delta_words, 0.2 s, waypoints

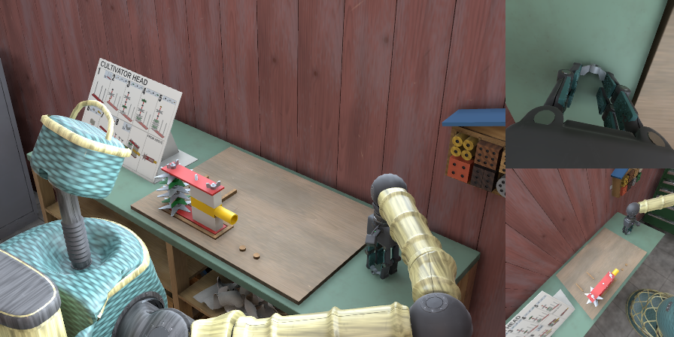R 301 1176 1357, 0 100 0, -57 0 82, 39. Camera 1194, -2 54 84, 100 3 0

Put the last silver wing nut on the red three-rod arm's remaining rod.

R left 3 up 20 away 2 tipright 1 close 4
